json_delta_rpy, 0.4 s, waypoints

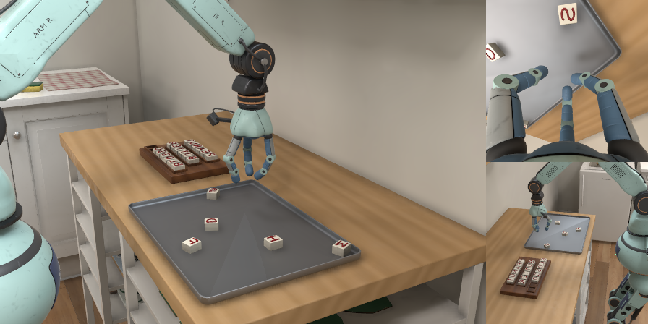R 533 37 957, -1 1 -100, 97 22 -1, 32, tips 0 -42 146, 13 8 147, -13 8 147. Base. Camera 1 -952 1377, 43 84 -33, 89 -46 -1

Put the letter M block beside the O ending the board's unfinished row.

{"arm": {"position": {"x": 29.8, "y": -155.6, "z": -0.9}, "rotation": {"roll": -0.1, "pitch": 0.0, "yaw": 5.9}, "thumb": {"thumb_x": 0.0, "thumb_y": 0.2, "thumb_z": 0.0}, "index": {"index_x": 0.0, "index_y": -0.1, "index_z": 0.0}, "middle": {"middle_x": -0.1, "middle_y": 0.1, "middle_z": 0.0}}, "base": {"forward": -0.2, "left": -0.2, "turn_left": 0.0}}
